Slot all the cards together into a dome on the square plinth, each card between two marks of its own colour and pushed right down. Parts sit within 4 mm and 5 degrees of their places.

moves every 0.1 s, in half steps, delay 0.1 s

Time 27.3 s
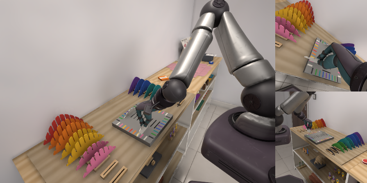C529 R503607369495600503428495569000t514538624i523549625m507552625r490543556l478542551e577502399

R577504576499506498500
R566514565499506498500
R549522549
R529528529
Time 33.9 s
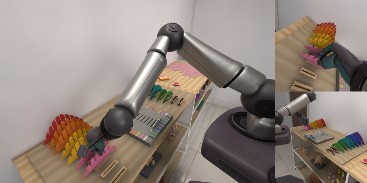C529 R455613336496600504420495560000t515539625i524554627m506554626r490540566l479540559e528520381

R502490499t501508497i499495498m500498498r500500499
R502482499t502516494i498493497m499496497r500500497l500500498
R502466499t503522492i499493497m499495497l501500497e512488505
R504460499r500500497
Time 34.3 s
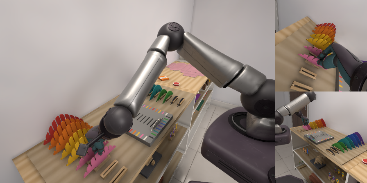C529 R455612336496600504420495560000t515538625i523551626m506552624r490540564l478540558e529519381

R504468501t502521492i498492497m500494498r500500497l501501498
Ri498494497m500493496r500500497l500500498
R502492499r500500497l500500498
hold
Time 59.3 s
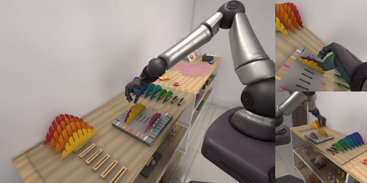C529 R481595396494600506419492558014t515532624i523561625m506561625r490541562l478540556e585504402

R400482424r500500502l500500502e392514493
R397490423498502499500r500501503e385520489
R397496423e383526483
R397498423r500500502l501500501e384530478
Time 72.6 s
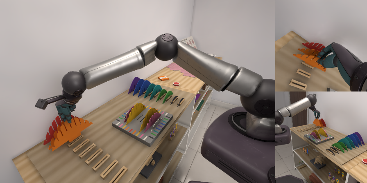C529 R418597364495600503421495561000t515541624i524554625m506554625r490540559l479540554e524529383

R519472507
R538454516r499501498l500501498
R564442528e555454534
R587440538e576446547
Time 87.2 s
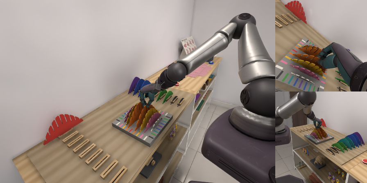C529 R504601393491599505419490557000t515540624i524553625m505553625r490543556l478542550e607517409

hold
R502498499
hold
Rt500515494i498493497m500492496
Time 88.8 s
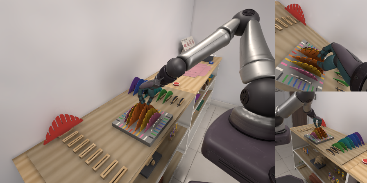C529 R499593392491599505419490557014t514532624i524561625m506561625r490541560l478539556e604511406

R381472481503500503500r500499505l501500502e379502511
R372480480503502503500e370512511
R371486478504502505500r500500502l501500502e371520505
R371490478504502505500l500500502e372522496
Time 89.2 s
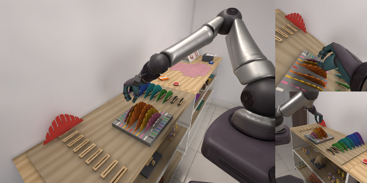C529 R480590390490599506419488558014t515533624i524561625m506561625r490540565l479539557e583512408

R371492478505502505500e375526489
R372494480506502507500e377530483
R372498480506502507500e381534477
R372500480506502507500e384538472
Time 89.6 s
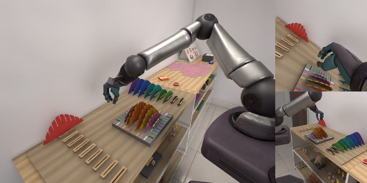C529 R454589386487599509420484558014t515533624i524561625m506561625r490540566l478539559e561517405

R372502480506502507500e386542465
R372504480504502507500e391544458
R372506482504502507500e393548451
R372510482504502507500e396554446
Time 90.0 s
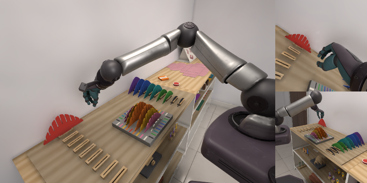C529 R431589382484598512422480559014t515533624i524561625m506561625r490540566l478539559e542524398

R372514482e397556437
R377518483504502505500e401560430
R384524485504500505500e409562426
R405532487504500505500e425562434
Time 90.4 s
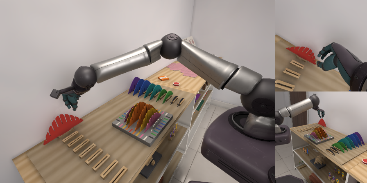C529 R412592380483598513423478559014t515533624i524561625m506561625r490540566l478539559e525534387

R429540491e441560446
R460544497
R484540500
R498526501
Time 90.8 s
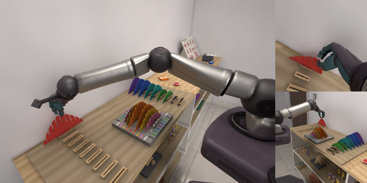C529 R399600378481597515423476559014t515533624i524561625m506561625r490540566l478539559e517542380

hold
hold
hold
hold
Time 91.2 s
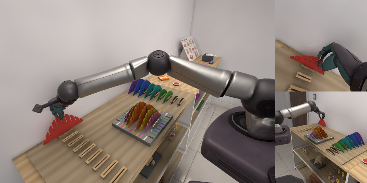C529 R399602378481597515423476559014t515533624i524561625m506561625r490540566l478539559e517543380

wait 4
R504496501t500504500i500495500m500495500
hold
Rt500504500i500494500m500495500
R502496499t500504500i500494500m500495500
Rt500504500i500494500m500495500
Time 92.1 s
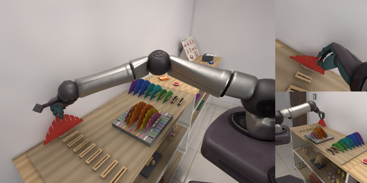C529 R399602378481597515423476559003t515537624i524555626m506555626r490540566l478539559e517543380

R502496499499502498500t500504500m500495500
R502490501493502491500t500503499i499498499m500499499
R501480502489500484500t501510496i499496497m500497497r500500498l501500499
R504466499484500482500t502516493i498493496m500494495r500500497l501500497
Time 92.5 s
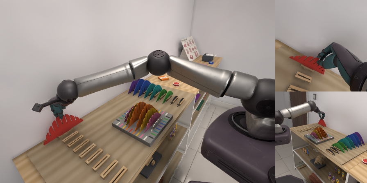C529 R399601379484598513423479560000t515538625i524553626m506553626r490540566l478539559e516543379

R509458493487498483500t502517494i498492497m500493496
R510464493490500488500t501515494r500500497
Rr500500497l500500498
Rm499493497l500500498
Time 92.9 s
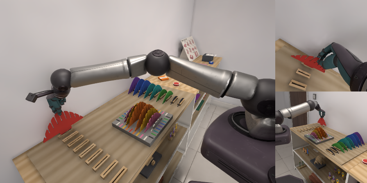C529 R401595378493600506421491561000t515540624i523552625m507553625r490540562l479539556e515542376

Rr500500497l500501498
hold
Rt502515494r500501497l500501498
R509490502
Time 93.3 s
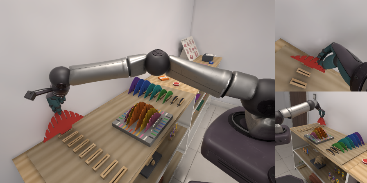C529 R401595377493600506421491561000t515540624i523552625m507553625r490540558l479541553e515541376

R519474503
R542458509r499501498l500501498
R568446512e551454556
R592444518e572446573
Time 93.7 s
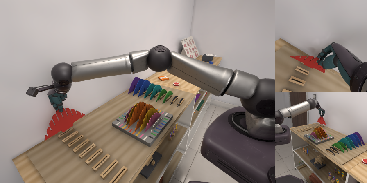C529 R408588379493600506421491561000t515540624i523552625m507553625r490541556l478542551e520536382

R609444519501500502500r500502499e588440577
R618446521e597436573
R624450521e603438565
R627454523500502500500e607440555
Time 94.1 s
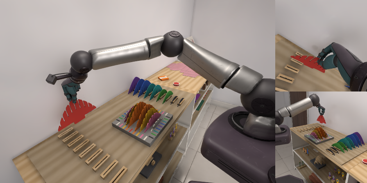C529 R425580382492599506421490561000t515540624i523552625m507553625r490543556l478542551e537525395

R627458523e611444548
R629460522498502501500e615448540
R629462522e617452534
R629466524500500500500e622456528
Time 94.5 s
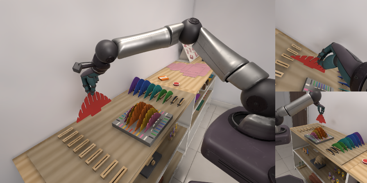C529 R447574386491599506422489562000t515540624i523552625m507553625r490543556l478542551e556516402

R629468524501500502500e626462521
R631472524e629468516
R631474524501502502500e633474508
R631478524e636482503
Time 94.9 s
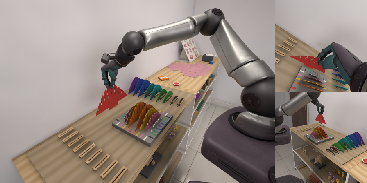C529 R471568391489599507423487562000t515540624i523552625m507553625r490543556l478542551e579509405

R631484524e639490499
R631494524e640502494
R629510522498500501500e639514492
R607536518e611526496
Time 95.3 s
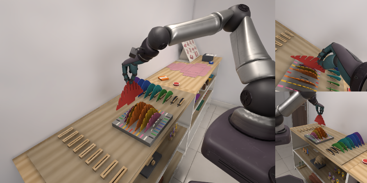C529 R494568395489599507423487562000t515540624i523552625m507553625r490543556l478542551e603509405

R570570512501502502500e564530505
R533590505e517532516
R513592501
R503578497
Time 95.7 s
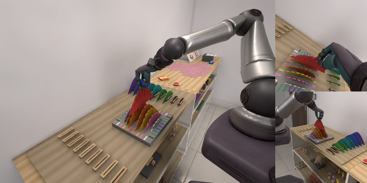C529 R500583396488599507423486563000t515540624i523552625m507553625r490543556l478542551e610514406

R503560497
R501538498
R501520498
hold
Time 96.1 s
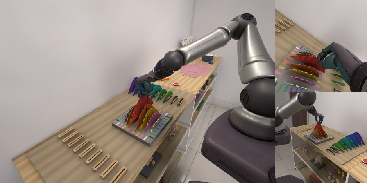C529 R500589396488599507423486563000t515540624i523552625m507553625r490543556l478542551e608517409

hold
hold
hold
hold
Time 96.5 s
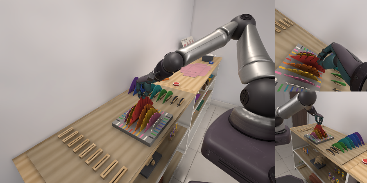C529 R500590396488599507423486563000t515540624i523552625m507553625r490543556l478542551e608517409

hold
R499498498
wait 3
R502500499
R502504499
R501508498
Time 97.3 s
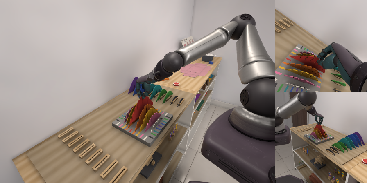C529 R500590396488599507424486563000t515540624i523552625m507553625r490543556l478542551e608517409

R503512497500498500500
R503514497
R503514497
R501512498
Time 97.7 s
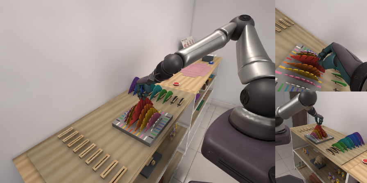C529 R500592396488599507423486562000t515540624i523552625m507553625r490543556l478542551e607518410

R501512498
R502512499
R502512499
R502512499
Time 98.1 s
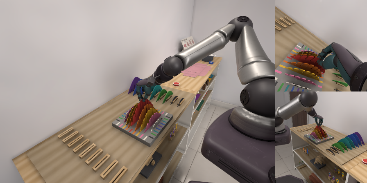C529 R500594396488599507423486562000t515540624i523552625m507553625r490543556l478542551e607519410

R501512498
R501512498
R499512498
R502514499
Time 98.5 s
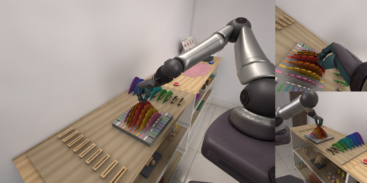C529 R500596396488599507423486562000t515540624i523552625m507553625r490543556l478542551e606521411

R502514499e499518511
R502514499e496518509
R501516498
R501516498
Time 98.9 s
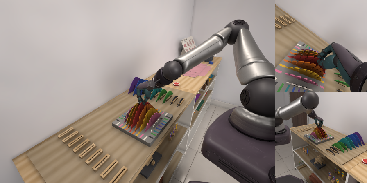C529 R500599396488599507423486562000t515540624i523552625m507553625r490543556l478542551e605523412

R501514498
R501510498
hold
hold
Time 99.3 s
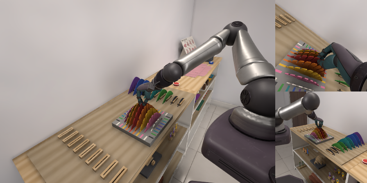C529 R500600396488599507423486562000t515540624i524552626m507553625r490543556l478542551e605524413

Rt502513496i499494498
R501504498t501506498i500497499m499497499
R501500498t500499500i500501500m500501500
R502494499t500497500i500503500m500503500
R504476499t500496500i500505500m501505500
R509460504t500494500i500508500m500507500r500499502l500499501
R532454518r500498506l501498505
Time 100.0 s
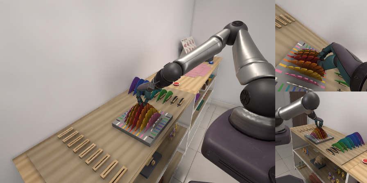C529 R500598396488599507423486562005t515536624i524556626m507557625r490543556l478542551e606521411

R558464538t500498500i500504500r500499505l500499504
R584480555r500499503l500499503e619496456
R598494568499500498500t500500501r500498504l500500502e629510449
R603508571498498499500
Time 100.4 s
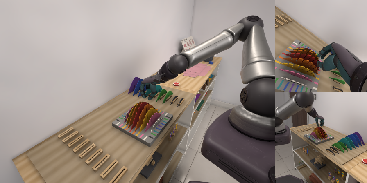C529 R510593403488599507423487562013t515533624i524561626m506561625r490541561l478540555e624519404

R603516573497498497500
R605520570r500500502l500500502
R605524570499500496500
R603528571499500496500e582518438
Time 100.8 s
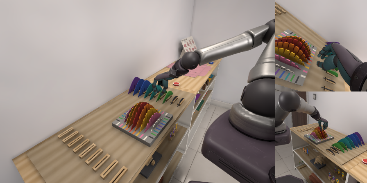C529 R530596417490599506422489562014t515533625i524561626m506561625r490539565l478540558e643522393

R603530571r500501501l501500501e571524441
R600534570499498496500l501500501e564528447
R600538570499498496500e555532453
R597542566l500499501e549538459
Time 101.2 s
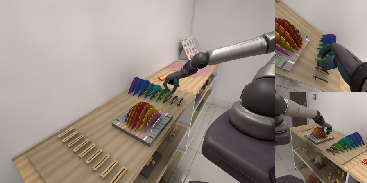C529 R546601428492600505422491561014t515533625i524561626m506561625r490540566l479540559e655527383

R594544563499500496500e545548467
R582546556e539552475
R569546547
R548548532499498498500
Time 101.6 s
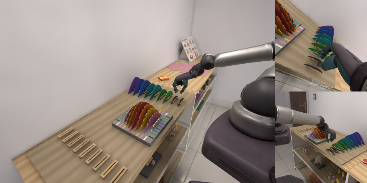C529 R563610440493600504421493561014t515533625i524561626m506561625r490540566l478539560e662535379

R528544519
R513530509
R505514503
hold
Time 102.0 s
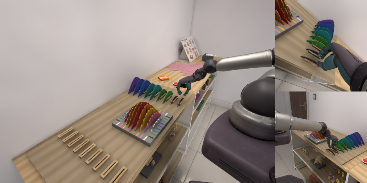C529 R567616443494600503421493561014t515533625i524561626m506561625r490540566l478539560e663539379

hold
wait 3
R497498497
hold
hold
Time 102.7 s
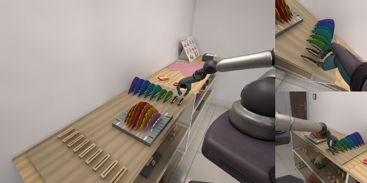C529 R567616443494600504421493561014t515533625i524561626m506561625r490540566l478539560e663539379

hold
R499512498502500499500
R499524498e500512506
R499536498e500516508
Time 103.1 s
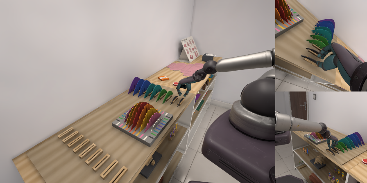C529 R566618442494600504421493561014t515533625i524561626m506561625r490540566l478539560e663540379

R499538498e497518511
R500534500e500520508
R499526498
R499516498
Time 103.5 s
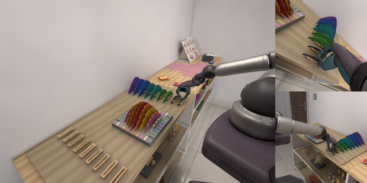C529 R567624443494600504421493561014t515533625i524561626m506561625r490540566l478539560e662543381

hold
hold
hold
R501498498t500506500i500494500m500495500
hold
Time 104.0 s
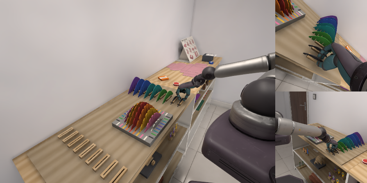C529 R567625442494600504421493561009t515535625i524559626m506559625r490540566l478539560e662544381

Rt500506500i500494500
R502500499t500506500i500494500m500495500
Rt500505499i500495499m500495500
R501498498t500502499i500498499m500495500
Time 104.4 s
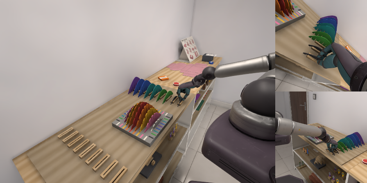C529 R567625443494600504421493561000t515539625i525554626m506555626r490540566l478539560e663543381

R499490498t500506498i499496499m500499499
R499482498t501513496i498494498m499497498r500500498l501501498
R499468498t502519493i497490497m499494496r500500497
R499460498t502519493i497490496m499492496l501501497
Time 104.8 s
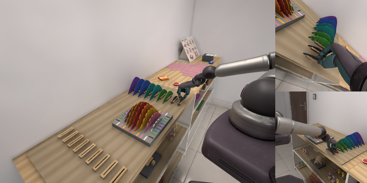C529 R567622443494600504421493561000t515541625i524554626m506554625r490540565l479540558e663542380

R499468498i497489496r500500497
Rr500500497l500500498e501494496
Rr500500497l500500498
Ri498490496r500500497l500500498
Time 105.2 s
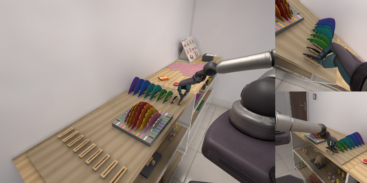C529 R567618442494600504421493561000t515541625i524553626m506554625r490540561l479540555e663540379

hold
Rr500501497l500501498
R495490495501494498500
R484472488501484498500
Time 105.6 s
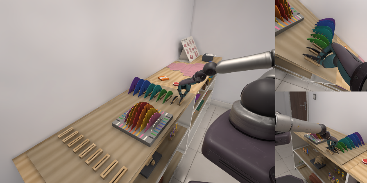C529 R567617442495600505420493559000t515541625i524553626m506554625r490541558l479541553e663540379

R466452474500472500500r499501498l500501498
R444438455500464500500e493506512
R425434440498460501500e488504522
R410432430500458500500r500502499e475498536
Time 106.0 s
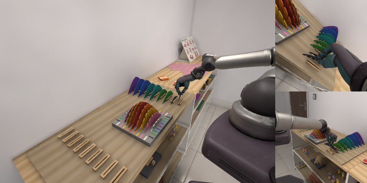C529 R557607435494600503409493541000t515541625i524553626m506554625r490542556l478542551e662540381

R404436425500458500500e465494545
R399438422500456500500e454496557
R397444421498454501500
R394448419498452501500
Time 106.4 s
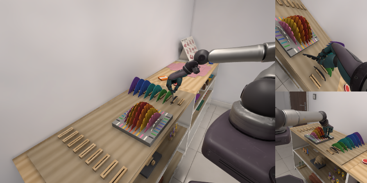C529 R539597422494600502401494516000t515541625i524553626m506554625r490543556l478542551e655538390

R394452419498452501500e425498573
R394458418500452500500e415502576
R393462416500452500500e405504576
R391468416500452500500e392506576
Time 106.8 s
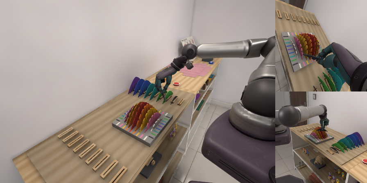C529 R523590409494600500401494490000t515541625i524553626m506554625r490543556l478542551e641538403

R391476414498452501500
R389486415498452501500
R390498412498452501500e365514559
R391514414500454500500e359526552
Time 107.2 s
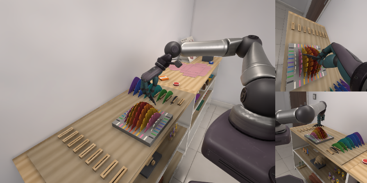C529 R501588393495600497409494459000t515541625i524553626m506554625r490543556l478542551e619539414

R399536420500456500500
R412560429500458500500
R433578446501458502500
R456584462501460502500
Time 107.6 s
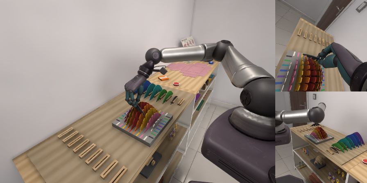C529 R487598382496600496423494437000t515541625i524553626m506554625r490543556l478542551e596546421

R476578480501466502500e446570509
R489564491500472500500e466560505
R497542497500482500500
R501522498500490500500
